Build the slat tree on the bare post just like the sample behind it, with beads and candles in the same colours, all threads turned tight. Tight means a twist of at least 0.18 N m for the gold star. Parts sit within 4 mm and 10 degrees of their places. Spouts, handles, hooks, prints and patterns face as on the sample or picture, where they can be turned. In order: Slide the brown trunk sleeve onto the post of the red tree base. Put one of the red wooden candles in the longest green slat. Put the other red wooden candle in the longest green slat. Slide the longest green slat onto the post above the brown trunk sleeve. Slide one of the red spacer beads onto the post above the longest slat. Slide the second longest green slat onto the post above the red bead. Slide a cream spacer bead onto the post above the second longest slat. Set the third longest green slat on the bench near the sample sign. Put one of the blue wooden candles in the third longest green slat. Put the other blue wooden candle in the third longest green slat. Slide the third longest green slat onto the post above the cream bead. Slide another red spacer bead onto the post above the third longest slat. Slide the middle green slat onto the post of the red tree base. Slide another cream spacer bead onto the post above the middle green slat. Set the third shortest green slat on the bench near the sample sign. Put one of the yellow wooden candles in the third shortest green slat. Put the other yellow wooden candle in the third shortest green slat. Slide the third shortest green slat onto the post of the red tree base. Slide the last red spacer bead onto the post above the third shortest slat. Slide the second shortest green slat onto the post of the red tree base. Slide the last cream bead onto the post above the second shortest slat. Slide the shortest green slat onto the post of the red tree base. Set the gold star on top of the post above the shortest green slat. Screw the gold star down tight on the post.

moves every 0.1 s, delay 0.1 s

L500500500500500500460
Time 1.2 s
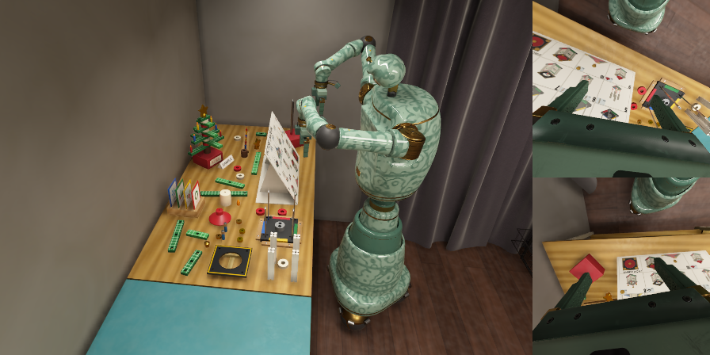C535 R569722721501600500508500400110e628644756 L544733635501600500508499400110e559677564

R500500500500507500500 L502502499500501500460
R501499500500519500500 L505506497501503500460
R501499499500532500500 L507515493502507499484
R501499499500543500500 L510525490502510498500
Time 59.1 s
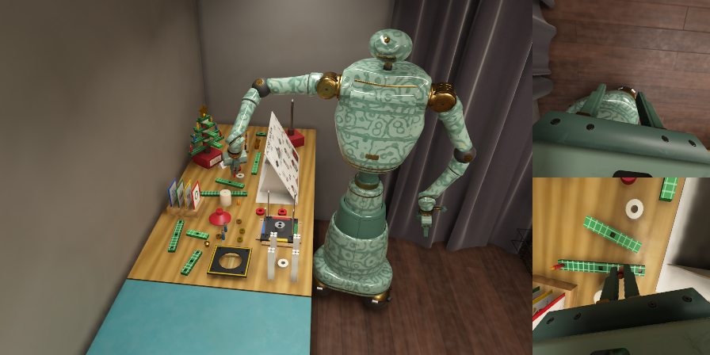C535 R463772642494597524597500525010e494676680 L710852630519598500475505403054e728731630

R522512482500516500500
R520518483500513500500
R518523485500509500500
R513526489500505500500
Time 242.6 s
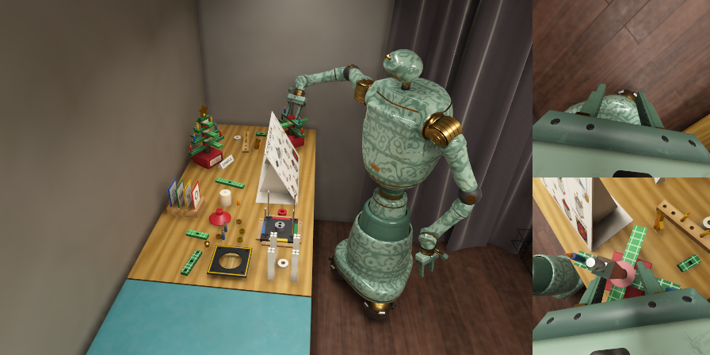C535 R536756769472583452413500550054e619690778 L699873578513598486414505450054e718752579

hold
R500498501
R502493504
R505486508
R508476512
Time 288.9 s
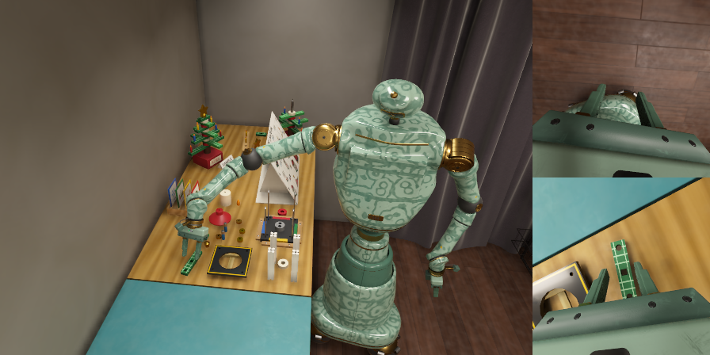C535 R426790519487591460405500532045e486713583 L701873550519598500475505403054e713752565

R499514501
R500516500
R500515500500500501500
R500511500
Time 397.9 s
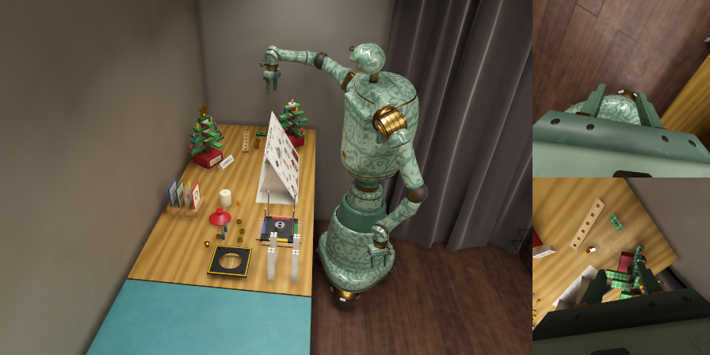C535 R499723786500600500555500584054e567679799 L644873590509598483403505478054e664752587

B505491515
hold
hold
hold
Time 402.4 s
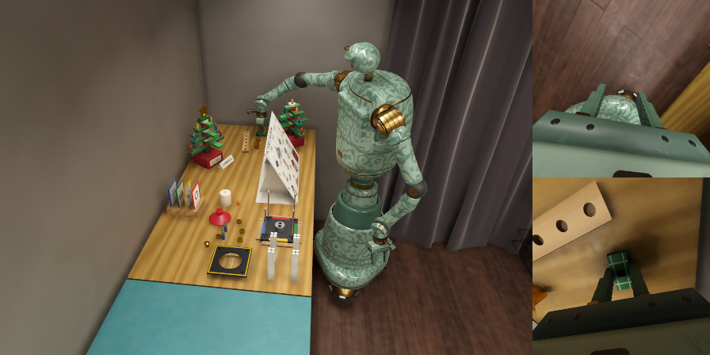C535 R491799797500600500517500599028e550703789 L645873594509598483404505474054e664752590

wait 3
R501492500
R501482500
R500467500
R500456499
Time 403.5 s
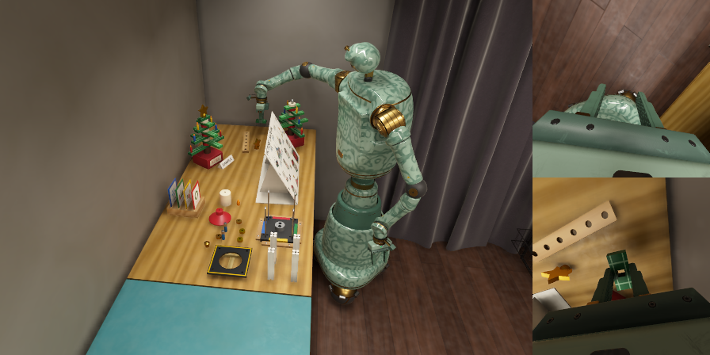C535 R491770796500600501519500598028e559690798 L645873594509598483404505474054e664752590

R502445493499512499500
R502445491500514499500
R502446487500515499500
R503447484500515499500
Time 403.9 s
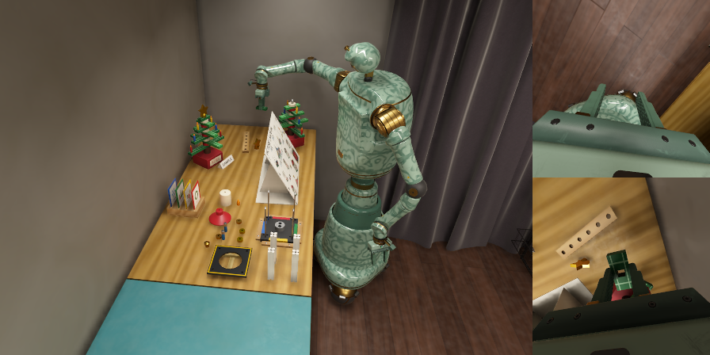C535 R492747792500600500538500593028e563685801 L645873594509598483404505474054e664752590

R504449480500516499500
R505451475500516499500
R505455469499515499500
R506461463499515499500e493487494
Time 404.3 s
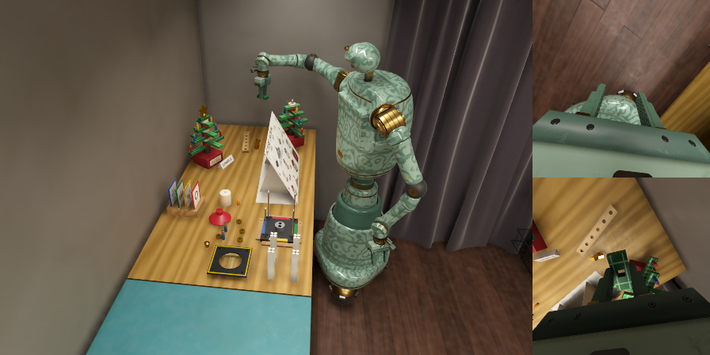C535 R494726783500600500558500582028e563681800 L645873594509598483404505474054e664752590

R507470458500514499500e491488493
R507478456500511499500e490490493
R506488459499507499500e490494493
R505494464499504500500
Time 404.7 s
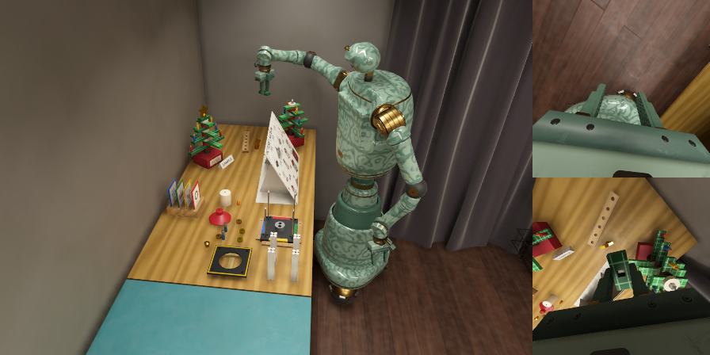C535 R496717765500600500570500571028e559677797 L645873594509598483404505474054e664752590

R505499473
R504501482
R501501491
R500500497
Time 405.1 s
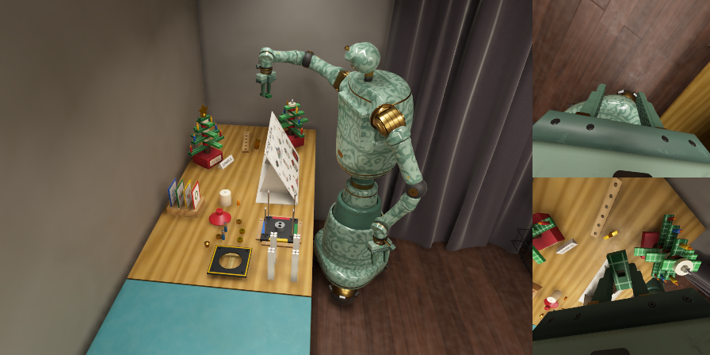C535 R498717757500600500571500570028e557676796 L645873594509598483404505474054e664752590

hold
hold
B498503496
B494509486
B489519471
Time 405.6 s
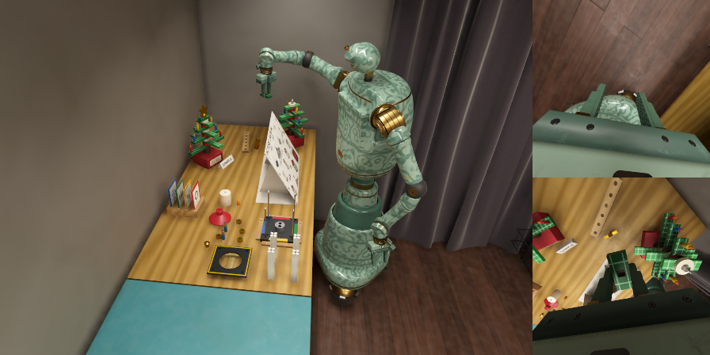C535 R500717758500600500572500569028e560676796 L645873592509598483403505475054e664752588

B484528457
B481534448
B480535445
B481534447
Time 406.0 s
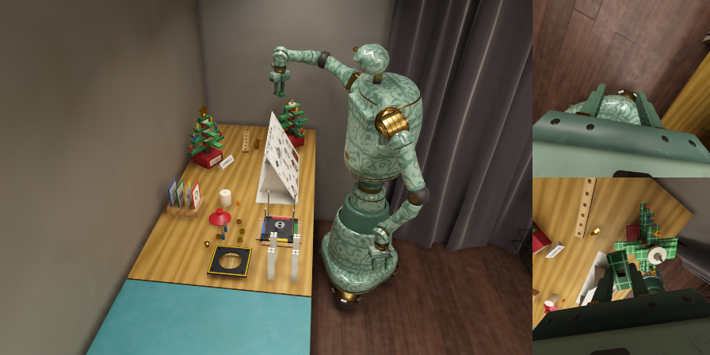C535 R524716764500600500581500558028e588676793 L643873579507598482401505489054e662752573

B483529455
B487521467
B493511482
hold
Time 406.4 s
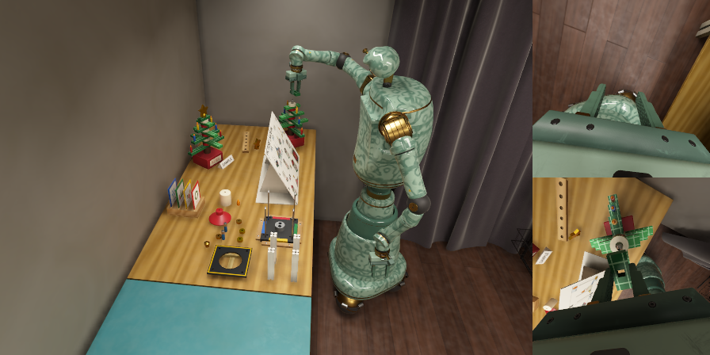C535 R541716766500600500587500550028e606676789 L641873571505598482400505499054e659752564

R498502502500500499500
hold
hold
hold
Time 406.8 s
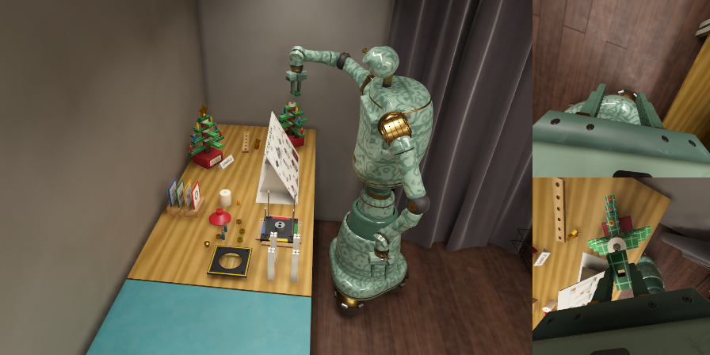C535 R540717766500600500587500549028e607676789 L641873571505598481400505499054e658752563

hold
hold
hold
R501500499
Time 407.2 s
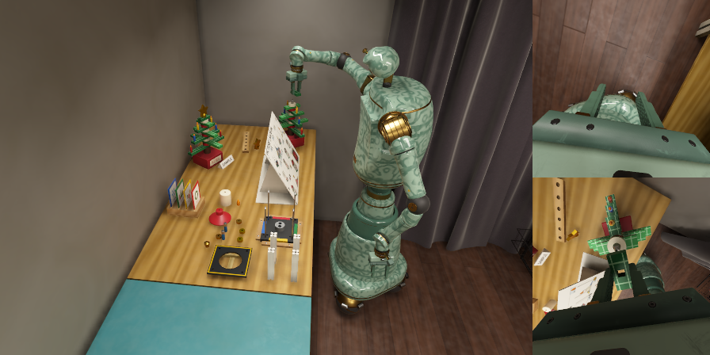C535 R540717766500600500587500549028e607676789 L641873571505598481400505499054e658752563

R500501495
R499504490
R499509487
R500513487
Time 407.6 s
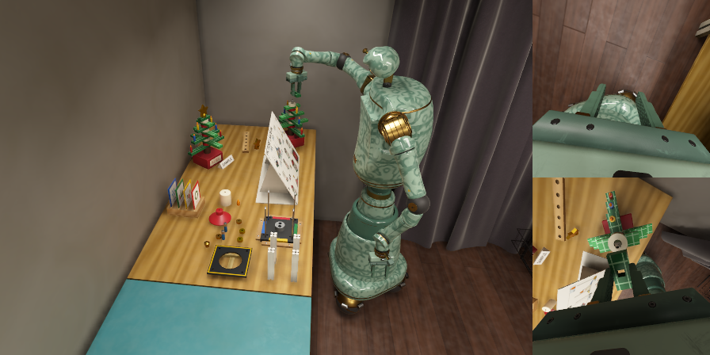C535 R540719763500600500587500549028e606677789 L641873571505598481400505499054e658752563

R500513491
R499510495
R500506498
hold
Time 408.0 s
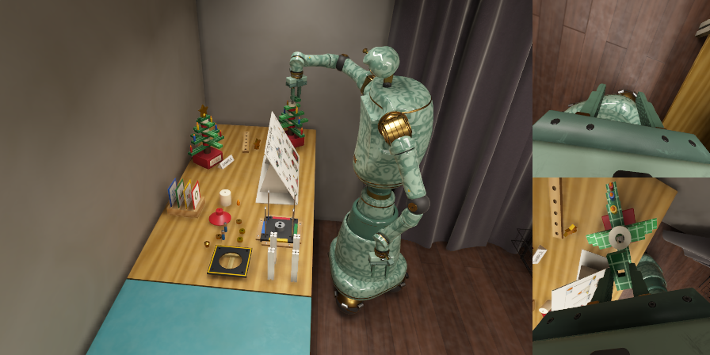C535 R540723760500600500587500550028e606678789 L641873571505598481400505499054e658752563

hold
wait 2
R498500507
R495500515
R493501522
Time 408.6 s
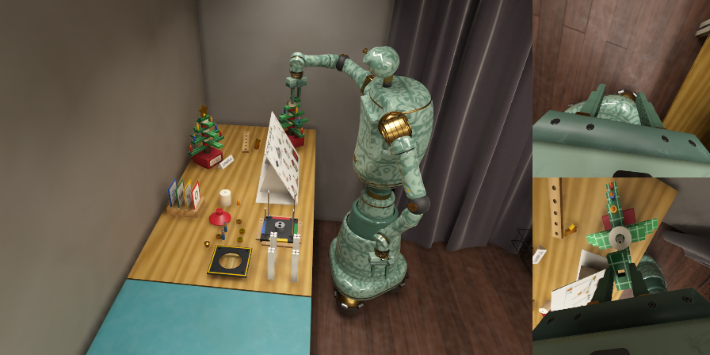C535 R539724762500600500587500549028e606678789 L641873571505598481400505499054e658752563

R493501524
R495505518501501501500
R497508510
R499510504
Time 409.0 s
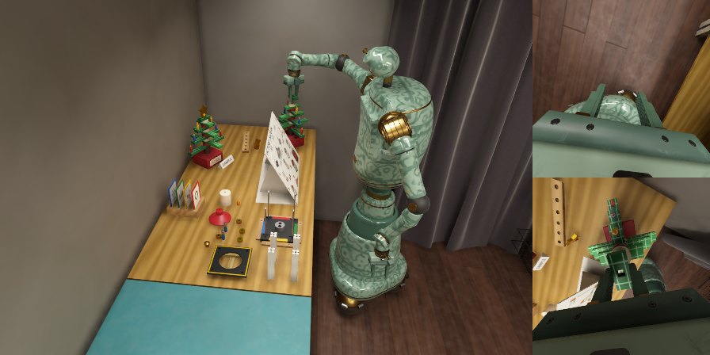C535 R537725770500600500587500549028e606679789 L641873571505598481400505499054e658752563

R500511501
R500511500
R500511500
R500510499
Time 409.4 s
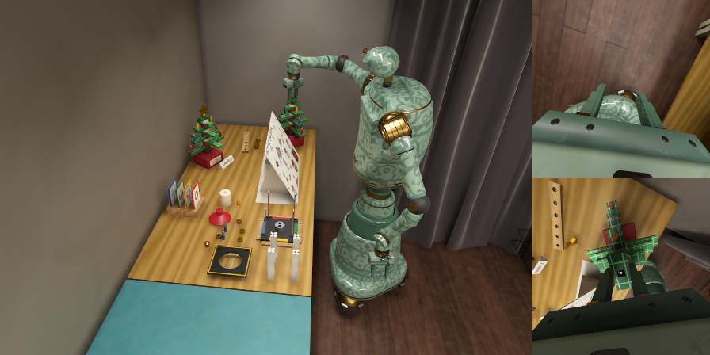C535 R537730771500600500587500549028e607681789 L641873571505598481400505499054e658752563

R500509499
R500505500
hold
hold
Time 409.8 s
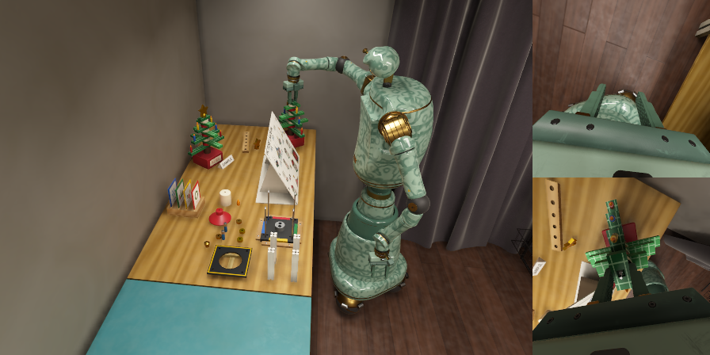C535 R537733771500600501587500549028e607681789 L641873571505598481400505499054e658752563

R501501500
R501500500499500500510
hold
R500500499500500500507
R500499499
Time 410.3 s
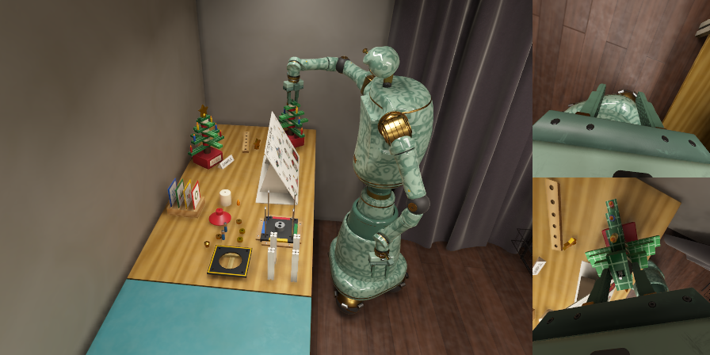C535 R537733771500600500587500549038e607681789 L641873571505598481400505499054e658752563

R500498500
R500492500
R500484500
R499476500500499500500
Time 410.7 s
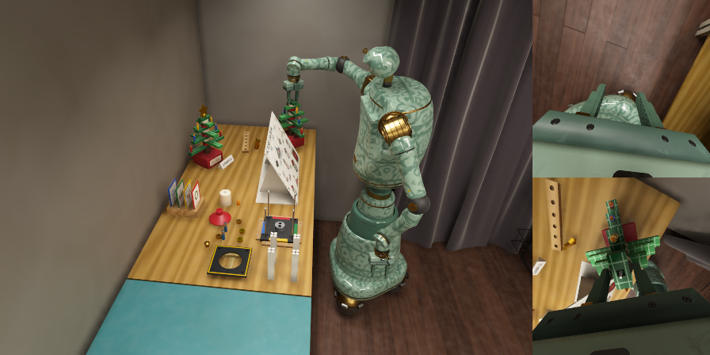C535 R537731771500600500587500549040e607680789 L641873571505598481400505499054e658752563

R496474501500498500500
R489479502500496500500
R482488503500492500500
R478495504500488500500
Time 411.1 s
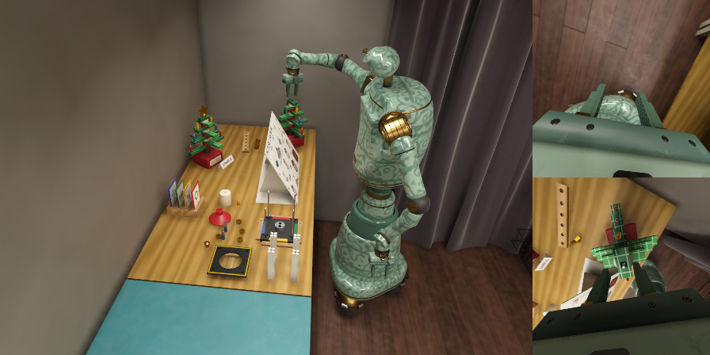C535 R533721772500600500585500553040e602677787 L641873571505598481400505499054e658752563

R478498504500484500500
R480499503500482500500
R482500502501482501500
R483501501501482501500
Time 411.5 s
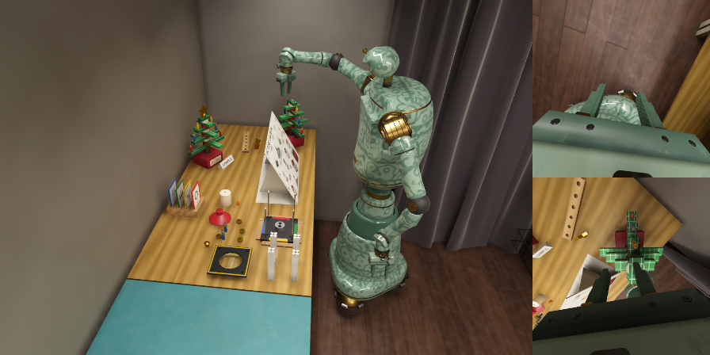C535 R524721773500600500570500571040e594675783 L641873571505598481400505499054e658752563

R484501500500482501500
R485502498500482500500
R485504497500482500495
R487506494500481501500
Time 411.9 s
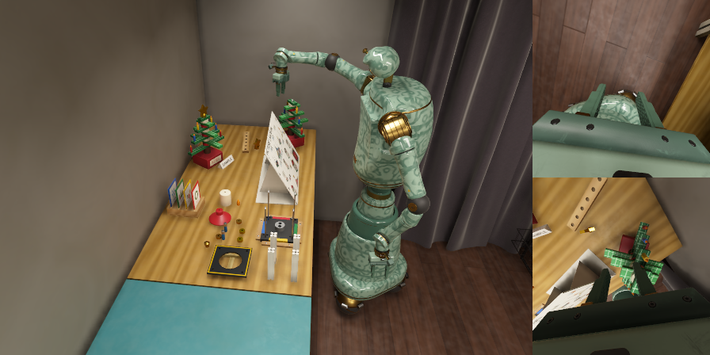C535 R517722773500600500549500587040e588674778 L641873571505598481400505499054e658752563

R489507491500481501500
R493508490501482501500
R495510488501482501500
R498511487500482500500
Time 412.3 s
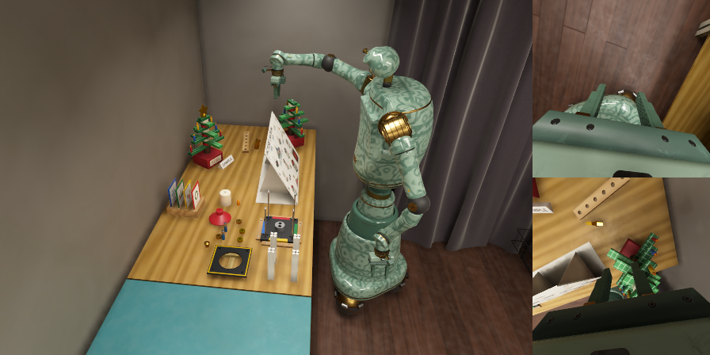C535 R513725769500600500523500597035e585675776 L641873571505598481400505499054e658752563

R500511488500482500500
R501511488500482500500
R502511489500482500500
R503511489500482500500
